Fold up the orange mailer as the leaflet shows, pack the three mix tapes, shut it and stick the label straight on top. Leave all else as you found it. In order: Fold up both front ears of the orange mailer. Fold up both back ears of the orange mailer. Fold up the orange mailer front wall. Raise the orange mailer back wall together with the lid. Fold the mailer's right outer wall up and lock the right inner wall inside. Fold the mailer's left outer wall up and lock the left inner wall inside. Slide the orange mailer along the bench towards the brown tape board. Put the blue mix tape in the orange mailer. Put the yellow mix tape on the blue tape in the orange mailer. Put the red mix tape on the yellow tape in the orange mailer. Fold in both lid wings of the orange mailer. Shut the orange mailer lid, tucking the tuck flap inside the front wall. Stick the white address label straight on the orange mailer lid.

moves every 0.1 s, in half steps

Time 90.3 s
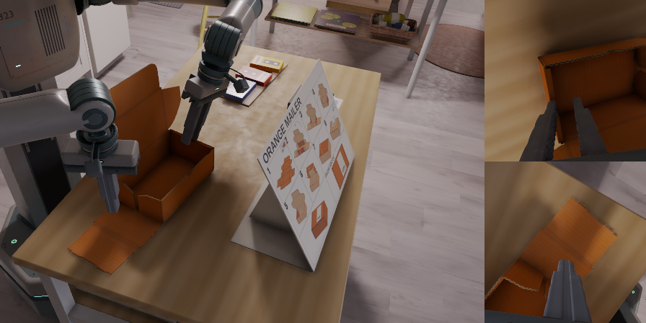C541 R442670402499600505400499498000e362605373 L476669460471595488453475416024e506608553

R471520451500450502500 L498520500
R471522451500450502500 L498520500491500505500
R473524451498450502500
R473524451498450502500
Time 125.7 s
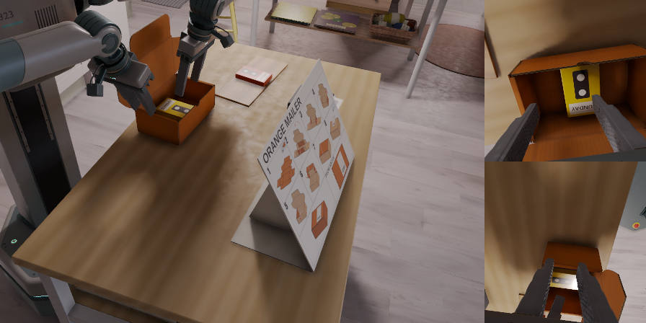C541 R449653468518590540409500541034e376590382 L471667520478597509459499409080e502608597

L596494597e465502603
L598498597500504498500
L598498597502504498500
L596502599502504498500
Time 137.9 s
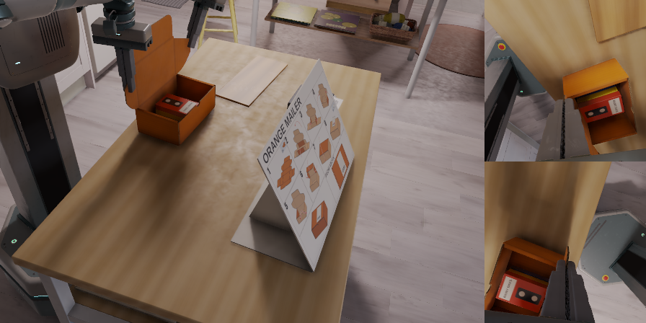C541 R437651486499600500401499514002e400566411 L468653552471590467576501435002e461612654

R514500500500450498500 L514498481500548498500
R514498500500450498500 L514498479500548498500
R516498502500450498500 L513498477500550498500
R516498502500450500500 L513498477500550498500
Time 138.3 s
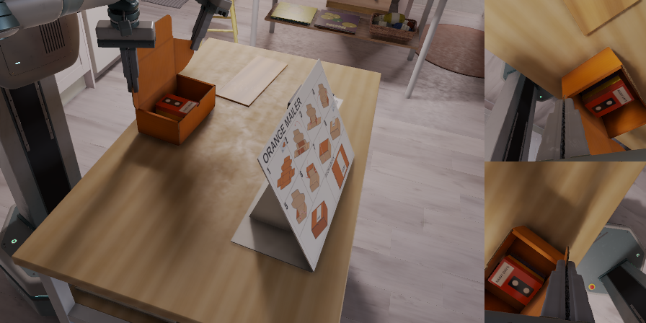C541 R439651486500600500401500487002e401569411 L471653549463590476556500417002e471610646

R516498504500452500500 L511498475500550498500
R513498506500452500500 L509498475500548498500
R513498507500452500500 L507498475500548498500
R513500507500450500500 L505498474500548498500
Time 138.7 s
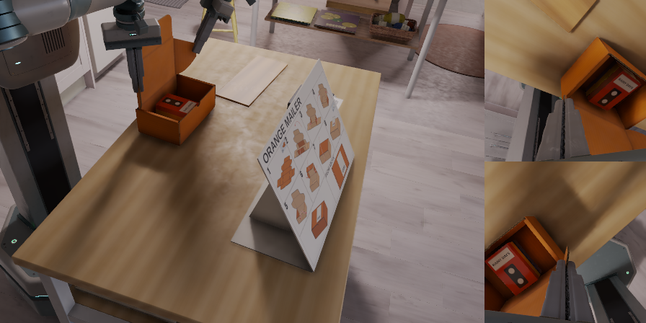C541 R442651487500600500408500462002e403573411 L473653545458590486532500405002e480608637

R513500509500450500500 L503498474500548498500e549486435
R513500509500452500500e515516510 L501498472500548500500
R515500510502452502500 L501500472502548502500
R515502508505452507500 L503502470503548506500
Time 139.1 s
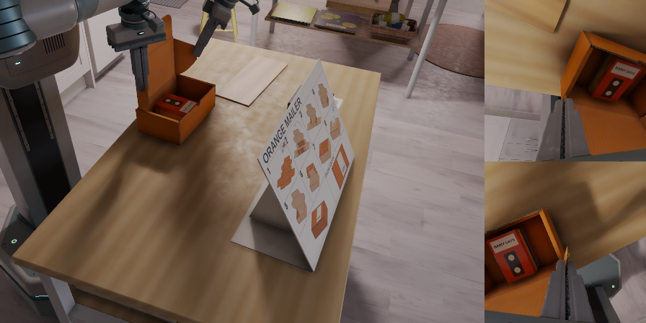C541 R445651488499600500421499438002e406575413 L474653541455589498505501400002e488606626

R517504508507452509500 L503506470503548510500
R519504508509452511500 L503506470503548512500
R517506510509452511500 L499508470503548512500
R517506510509452511500 L497506470503548512500
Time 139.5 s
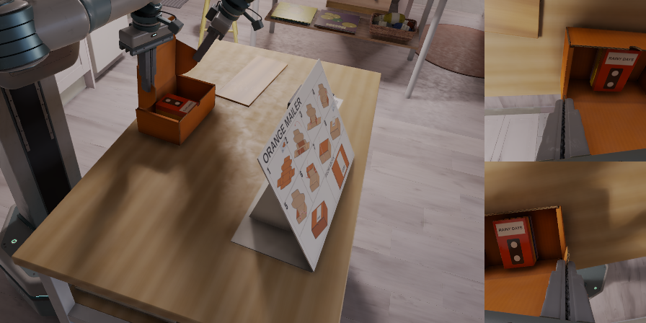C541 R448652489492600503440498420002e409581414 L475655537450586512479502402002e496606613

R515506512511452509500 L495506471501548512500
R515506510513454511500 L497508472500544514500
R515512506516466520500 L502516478506532523500
R520518498519482530500e519540514 L510524483512518534500e522522432
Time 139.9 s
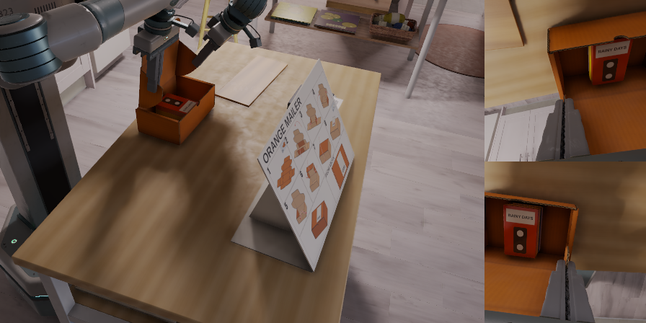C541 R450653491485599507459500409002e412588416 L475656533447581524458500409002e501608601

R521524492522494539500e530566523 L515530488518508540500e521522436
R523528490521498543500e533576530 L515534490519502542500e519518436
R521530490521500543500e533580534 L513536491521500543500e517518433
R519532490521500545500e533576544 L511536493521500543500e514518431
